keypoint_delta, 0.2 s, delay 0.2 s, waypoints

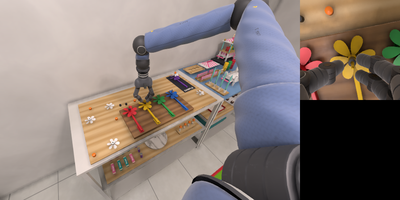R -41 556 640, -1 100 0, 96 0 27, 19, tips 0 -21 177, 15 19 178, -15 20 178. Base. Head -28 41. Camera 658, 0 66 75, 100 0 0

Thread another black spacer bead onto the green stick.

R500473501497501498506500500t500499500i500501500m500501500 B500500500
